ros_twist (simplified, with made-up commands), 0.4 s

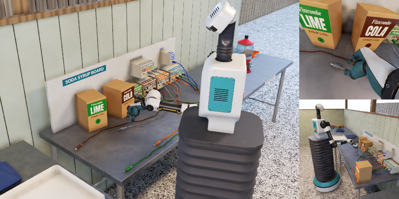R 501 -355 55, 32 34 -88, 70 -72 -2, 11, tips 15 29 125, 15 65 125, 7 44 74, -9 40 67, -21 39 60. Base. Camera -5 1319 1053, 20 -87 -44, -97 -23 1

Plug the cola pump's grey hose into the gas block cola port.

twist: {linear: {x: 0.053, y: 0.057, z: -0.059}, angular: {x: 0.01, y: 0.00, z: -0.08}}
gripper: {position: 0.012}
thumb: {thumb_x: 0.000, thumb_y: 0.000, thumb_z: 0.000}
index: {index_x: 0.000, index_y: 0.000, index_z: 0.000}
middle: {middle_x: 0.000, middle_y: 0.000, middle_z: 0.000}
ring: {ring_x: 0.000, ring_y: 0.000, ring_z: 0.000}
little: {little_x: 0.000, little_y: 0.000, little_z: 0.000}
cmd_vel: {linear: {x: 0.000, y: 0.000}, angular: {z: 0.000}}
